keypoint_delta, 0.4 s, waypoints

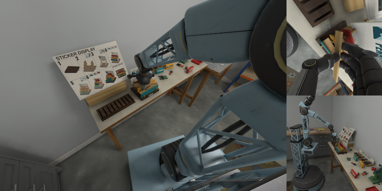R 0 493 555, -4 92 40, -8 -40 91, 0, tips 0 3 168, 30 26 179, 0 26 180, -30 26 179. Base. Camera 1507, 0 74 67, 100 0 0

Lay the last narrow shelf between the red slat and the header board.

R517488547475498501465497498t500504498i500497499m500497500r500497499 B500500500
